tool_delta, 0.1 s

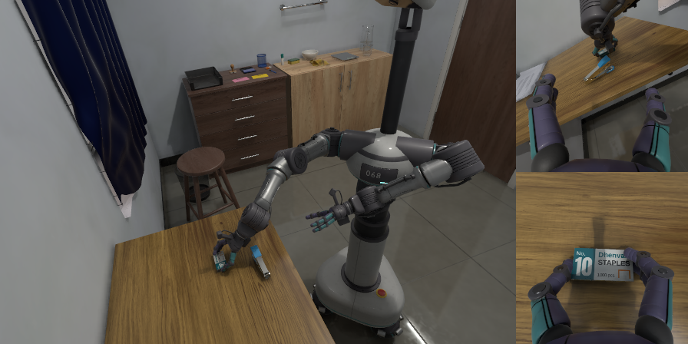R -172 676 529, -66 71 -23, -40 -8 91, 51, tips 0 -33 96, 8 26 97, -8 33 97. L 96 590 572, -96 24 -17, -4 48 88, 83, tips 0 50 96, 8 -49 97, -8 -49 97. Camera 1541, -5 58 81, 100 9 0

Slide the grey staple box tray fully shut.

R500500500500500500501t500499500i500500499m500501500 Lt500501500
